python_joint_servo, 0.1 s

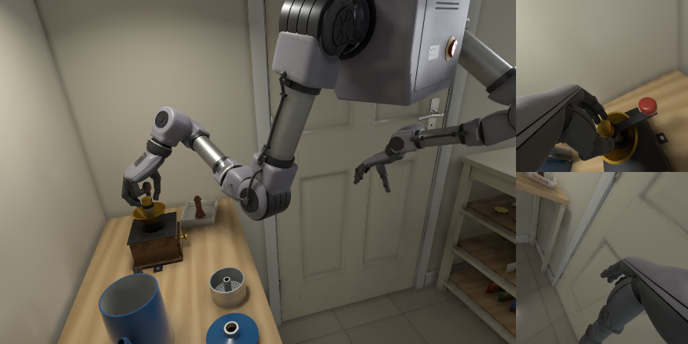R joints -59 -3 131 0 -35 -3, 147 -263 850, 0 0 -100, 100 0 0, 96, tips 15 -12 123, 26 105 124, 5 106 125, -16 106 122, -40 102 103. L joints 10 11 104 -24 -100 65, 456 424 982, 0 -1 -100, -30 -95 1, 32, tips 15 -23 124, 23 -70 125, 5 -70 125, -11 -40 66, -27 -38 59. Torso joints 554. Base. Camera -295 679 1360, 68 -61 -41, -69 -72 -7
right.servo_j([-1.029, -0.048, 2.282, 0.006, -0.606, -0.053])
right.gripper.move(0.096)
right.move_thumb(0.015, -0.012, 0.123)
right.move_index(0.026, 0.105, 0.124)
right.move_middle(0.005, 0.106, 0.125)
right.move_ring(-0.016, 0.106, 0.122)
right.move_little(-0.040, 0.102, 0.103)
left.servo_j([0.169, 0.192, 1.818, -0.418, -1.750, 1.126])
left.gripper.move(0.032)
left.move_thumb(0.015, -0.023, 0.124)
left.move_index(0.023, -0.070, 0.125)
left.move_middle(0.005, -0.070, 0.125)
left.move_ring(-0.011, -0.040, 0.066)
left.move_little(-0.027, -0.038, 0.059)
torso.move(0.554)
base.move(0.000, 0.000, 0.000)

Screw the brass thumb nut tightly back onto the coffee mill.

right.servo_j([-1.031, -0.046, 2.282, 0.009, -0.606, -0.053])
left.servo_j([0.273, 0.134, 1.668, -0.556, -1.899, 1.384])
left.gripper.move(0.024)
left.move_thumb(0.015, -0.026, 0.124)
left.move_index(0.023, -0.065, 0.125)
left.move_middle(0.005, -0.065, 0.125)
